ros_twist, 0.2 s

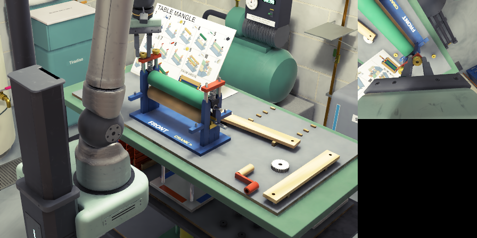R 392 240 242, 0 0 -100, -83 55 0, 25. Base. Camera -645 -963 904, 62 61 -50, 71 -70 2

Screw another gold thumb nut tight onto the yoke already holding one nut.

twist: {linear: {x: 0.000, y: 0.000, z: 0.000}, angular: {x: 0.01, y: 0.00, z: -0.04}}
gripper: {position: 0.001}
cmd_vel: {linear: {x: 0.000, y: 0.000}, angular: {z: 0.00}}
